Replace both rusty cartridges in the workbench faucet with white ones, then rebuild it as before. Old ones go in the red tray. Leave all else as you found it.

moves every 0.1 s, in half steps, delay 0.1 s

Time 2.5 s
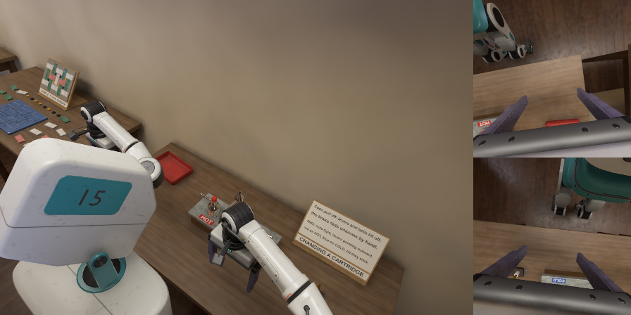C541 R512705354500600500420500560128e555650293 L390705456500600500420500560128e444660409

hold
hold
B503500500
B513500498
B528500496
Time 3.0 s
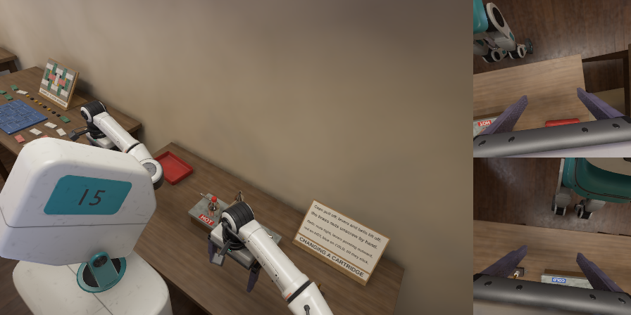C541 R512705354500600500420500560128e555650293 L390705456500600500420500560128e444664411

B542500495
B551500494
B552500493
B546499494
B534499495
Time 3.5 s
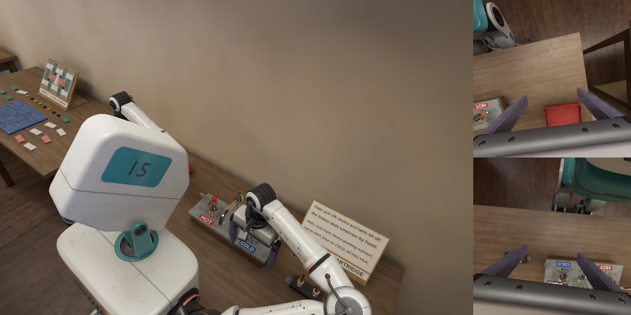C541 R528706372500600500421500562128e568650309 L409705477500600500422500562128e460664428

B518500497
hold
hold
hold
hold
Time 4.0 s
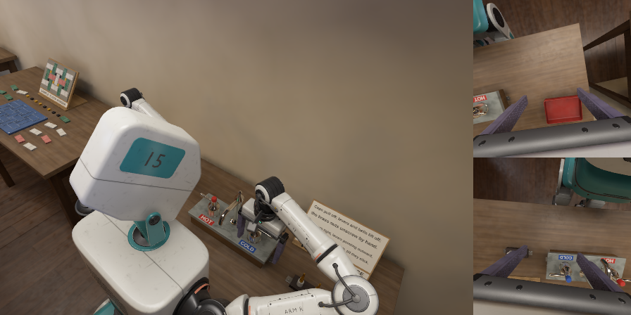C541 R532705376500600500422500562128e574650315 L414705482500600500422500563128e467664435

hold
hold
hold
E503507
E510526
E518545
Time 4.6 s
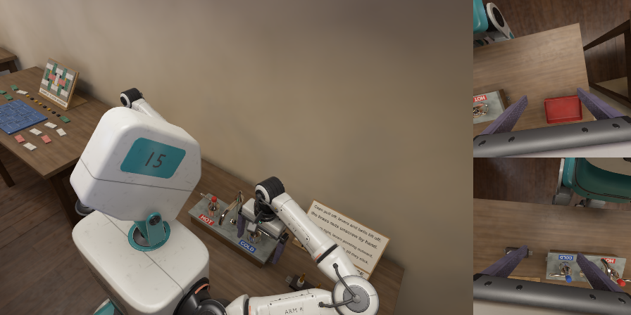C541 R533705377500600500422500562128e574650315 L414705482500600500422500563128e467664435

E520550
E514536
hold
hold
hold
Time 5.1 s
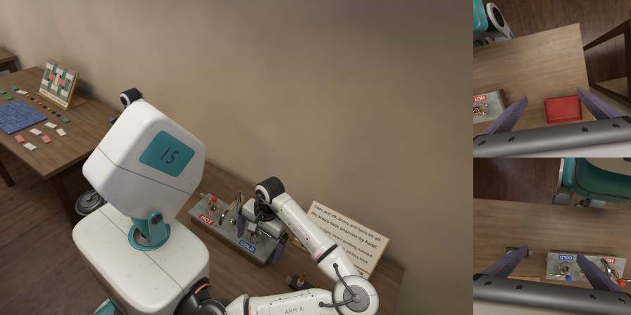C541 R533705377500600500422500562128e574650315 L414705482500600500422500563128e467664435

hold
hold
hold
R500500503500502500460 L479484493499494510460e500484494
R501500504500506500460 L453464484498490524460e501478490
R501498504500508500460 L427446477498484538460e501494496
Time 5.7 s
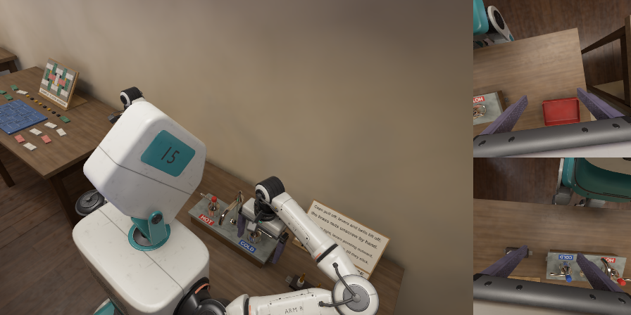C541 R533705377500600500423500563128e574650315 L411703481495600499420496560128e467662435

R501498507500510500460 L403430470497480551500e503510500
R501498510500512500460 L393422465497480559460e500532511
R500498511500514500463 L394416464497482562460e498544516
R500498511500514500500 L398410460495486564466
R503498511500514500500 L405402458494488565500
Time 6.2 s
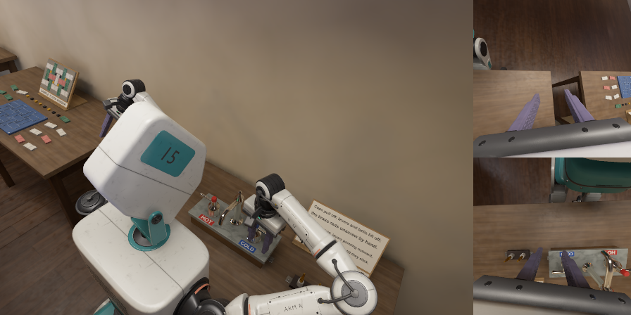C541 R533705379500600500430500572050e573649317 L384682472447584493424456547053e467666436

R503498511500516500500 L417392456493490564500
R503498511500516500500 L428384453488492562500
R500496511500514500500 L441378452484492564500
R500496511500514500500 L456372450481490564500e491544511
R503498511500514500500 L475366449478490561500
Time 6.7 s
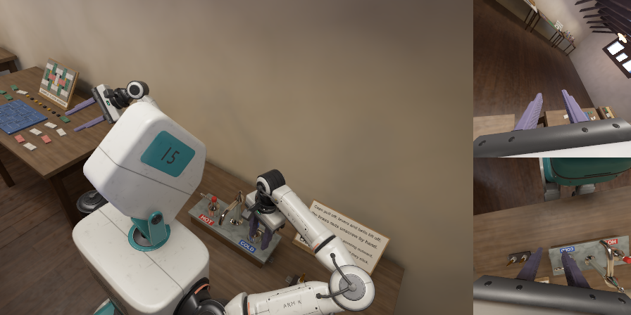C541 R533704383500600500441500581050e573648319 L364650459410539480457424548050e465678440

R503498511501516499500 L492362449476488561500
R501498510501516499500 L509364452473486561500
R500498511500514500500 L524366456470484558500
R501498513500514500500 L544370459470482555500
R503498511500514500500 L561374462470480555500e476538513
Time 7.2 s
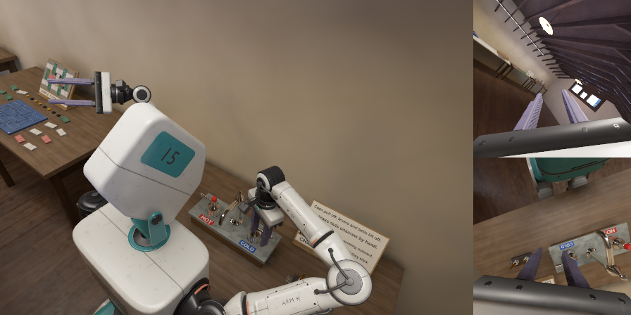C541 R534704386500600500454500589050e572647321 L366613446408480467493424565050e460689444

R503496511500514500500 L577380467469478554500e473538513
R501496513500516500500 L589390471470474552500
R501498513500516500500 L601402477471472551500
R500498511500514500500 L610412484471470551500
R501498510500514500500 L622424489473468549500
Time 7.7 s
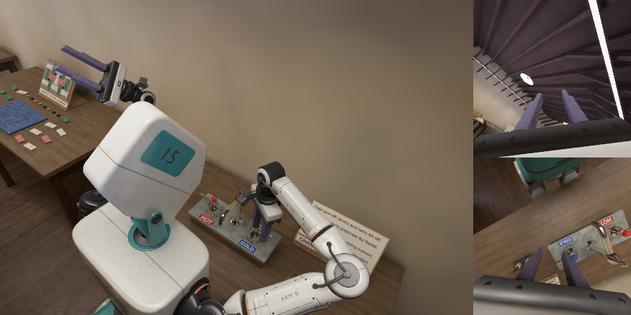C541 R534703389500600499466501594050e571645324 L387585439435435462508444582050e452699448

R503498511501516499500 L627436495476466549500
R501498513501516499500e494490503 L633452501477466548500
R500496511501514501500e493490504 L637464508480464548500
R501496510500514500500 L641478512481464549500
R503498511500514500500 L643492516484462549500
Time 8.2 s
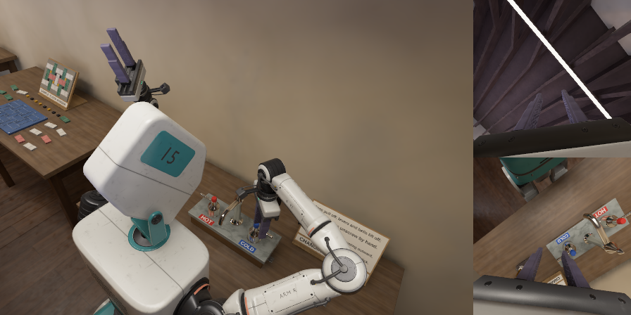C541 R535702392500600500481500598050e569643326 L427568438489406468498468595050e435706455

R501498513500514500500 L643508522486462551500
R501498513500516500500 L640522525488464551500
R501498510500516500500 L636536529491464551500
R501498510500514500500 L630546529494466551500
R500498511500514500500 L626560530495468552500
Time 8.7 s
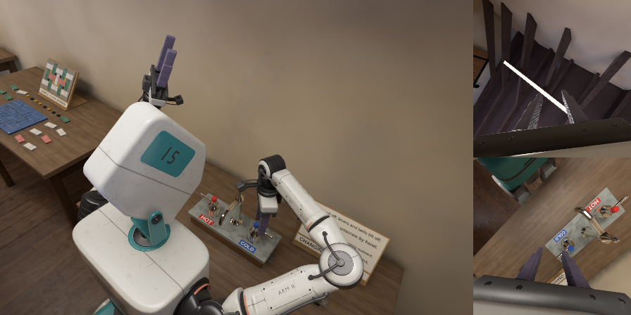C541 R535701395500600500496500600050e568642328 L466573445541410485477474594050e409703461

R501498513500514500500 L619574535497468554500
R503496511500516500500 L607584535498470552500
R501496510500516500500 L596588532500474551500
R501498510501514499500e499498504 L589600533500476554500e432404480
R503498511501514499500e496492504 L582612534501476558500e452414480
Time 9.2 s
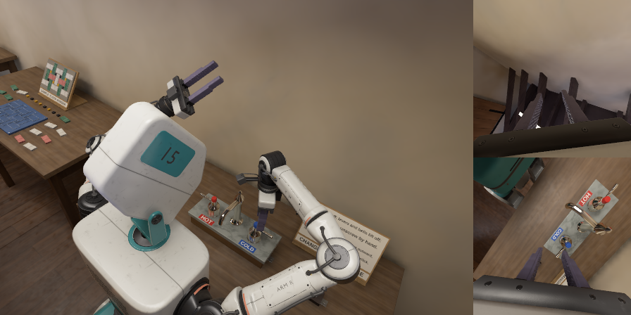C541 R536701398500600499510501599050e567641331 L496595454580440504467462586050e384682461

R501498513500514500500e494490506 L572622530502480559500e469422477
R501498513501514501500 L564630522504484561500e480424480
R503498511500516500500 L551634517504486561500
R503498511500516500500 L541638510504490561500
R500498511500514500500 L528642506504494564500
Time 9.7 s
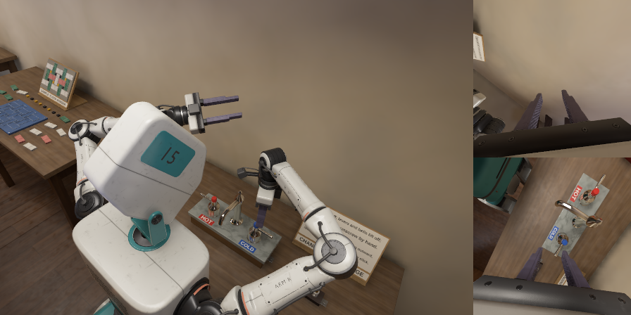C541 R536700402500600500525500597050e566640333 L513630461598490518479443580050e377663456

R501498510500514500500 L520644500504498566500
R503498511500514500500 L507642490502500565500e530460499
R503498511500514500500 L494638483501504566500e537464500
R500498511500516500500 L483628477500506565500e542470503
R501496513500516500500 L473620470498510564500e548472503
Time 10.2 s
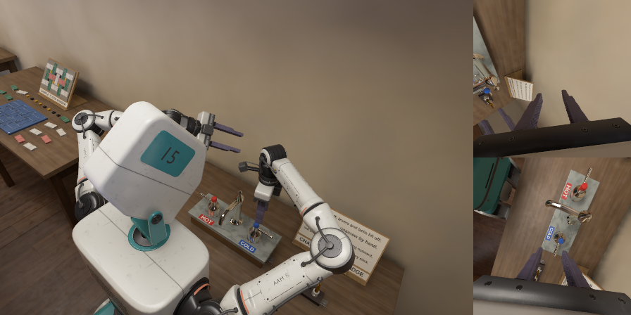C541 R537699405500600500538500593050e564639335 L515668459586548519517439578050e383652455

R503496511501514499500 L462606467495510564500e552470502
R501498510501514499500 L454596464494510565500e558470499
R501498510500514500500 L446580460493510564500e564470496
R501498510500514500500 L442562461491508562500e567470493
R501498510500512500500 L438542463488500562500e574468489
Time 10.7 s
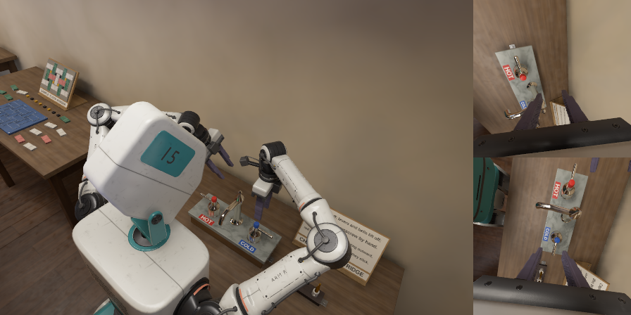C541 R537699408500600500550500587050e562638337 L505693451550586509552462577050e398644455

R501498507500508500500 L438524463488494562500e578468482
R501498504500506500500 L451506470490490549500e567474482
R500498503501506501500 L468494481493488535500e547482485
L483494491496492518500
R500500500500500500500 L494498497
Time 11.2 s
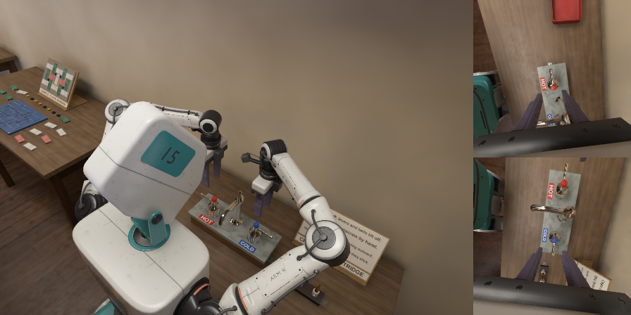C541 R537698409500600500557500582050e562637339 L491698442501600500557499582050e415637452

hold
hold
R499526507 L510524501
R496552516 L517552503
R496572518 L520574503
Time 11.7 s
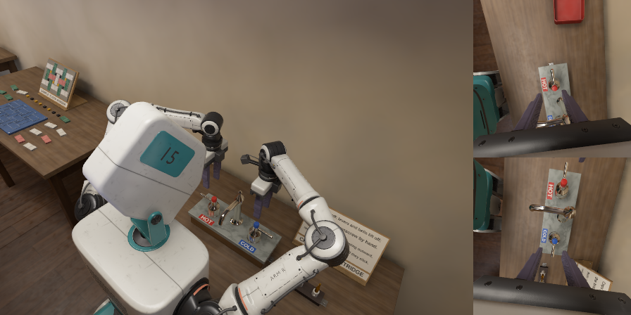C541 R537702410500600500557500582050e562638339 L491702442500600500557500582050e416637452

R497578517e506524520 L517580503e521524510
R496566510 L510566501500500500500
R497544503 L503544500
R500522500 L500522500
hold
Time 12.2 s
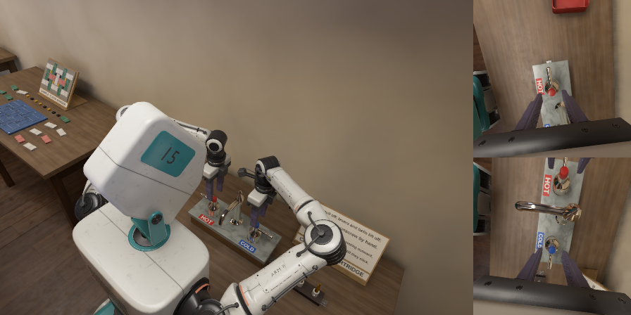C541 R536718413500600500557500582050e563644344 L494718442500600500557500582050e421643455

R500500500
hold
hold
R499514501500500500490 L499516499500500500489
R497530500 L499530499
R499534501 L500534500
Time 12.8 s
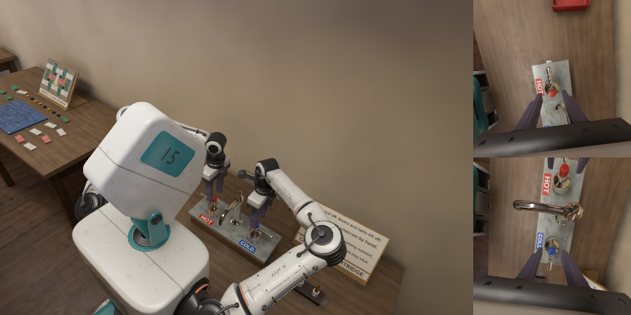C541 R536721413500600500557500582050e564645344 L494721442500600500557500582050e421644455

R500528500 L500528500
R499518499 L500516500
hold
hold
R501500501500500500460 L500500500500500500460
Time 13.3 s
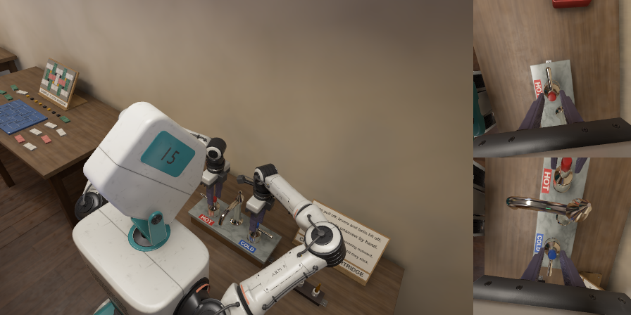C541 R536726413500600500557500582040e565648345 L494726442500600500557500582039e421647456

hold
R500500500
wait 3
R500492500 L500492500
R500484500 L500484500e500486494
R500474500501500499500 L500474500
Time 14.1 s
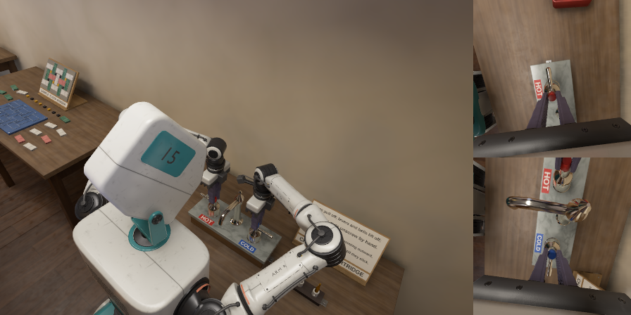C541 R536726413500600500557501582021e565648345 L494726442500600500557500582021e421647456

R503464497 L496466501
R514472480 L477470511
R530472462 L457470522
R544476439 L433476532
R554488424e527502417 L418488539e415508505
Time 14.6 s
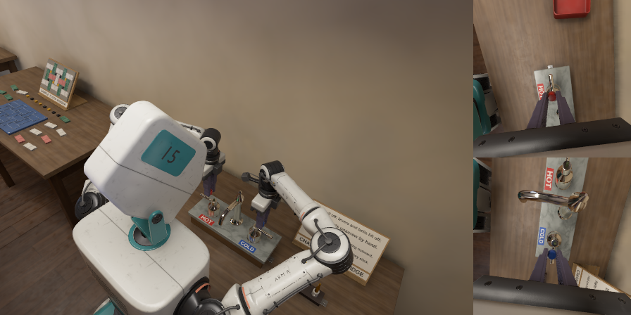C541 R541718408500600501557499582021e566645339 L488717445501600500557500582021e415644456

R560504418e526510412 L412508542e414516504
R557520421e525522417 L418526539e419526504
R548548435 L433552532
R537574452 L452574525
R521590473 L474590514
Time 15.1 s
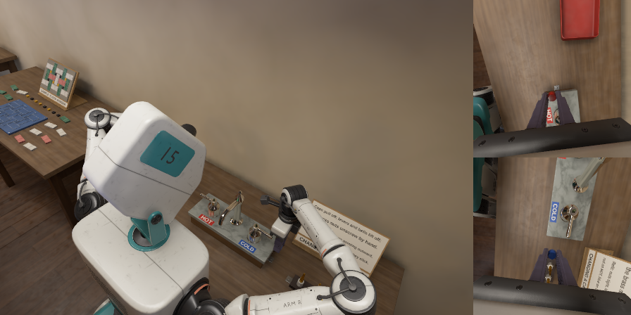C541 R555724387500600501557499582021e574650316 L466725456501600500557500582021e392650457

R509598489 L490596504e503532511
R503600497 L499598501e511526511
R500598500 L500596500
R499592501e507530518 L500590500
R500580500e504524518 L500578500
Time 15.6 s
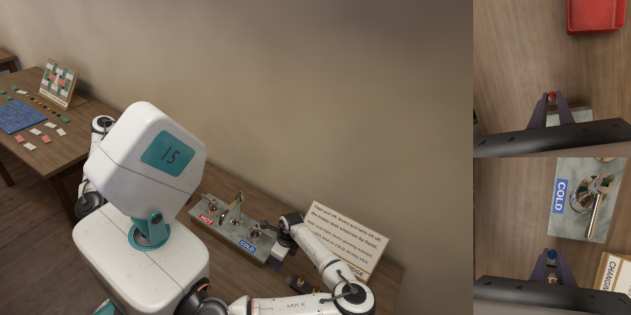C541 R557751385500600500557500582021e577661316 L464752457499600500557500582021e392660461

R500558500 L500556500
R500536500 L500534500
R500516500 L500516500
hold
R500502500
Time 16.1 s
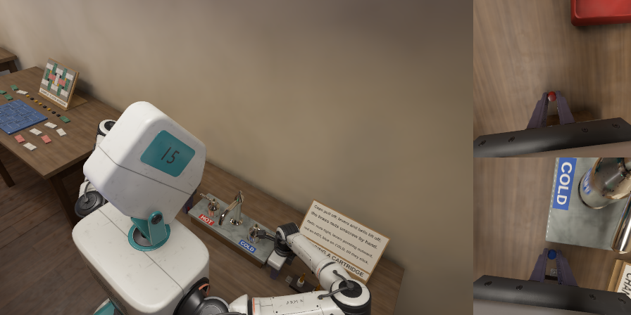C541 R557763385500600500557499582021e578666319 L464763457500600500557500582021e395666463

hold
R500502500500500500519 L500502500500500500519
hold
hold
hold
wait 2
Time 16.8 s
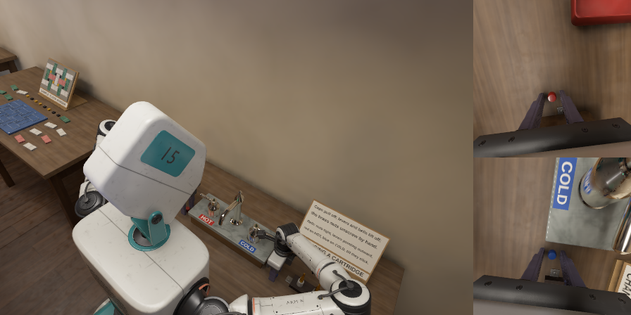C541 R557763385500600500557500582040e578666319 L464763457500600500557500582040e395666463

R500494500 L500494500
R500472500 L500474500
R501446501 L500448500
R500422500 L500424500
R500406500 L500408500e485462487
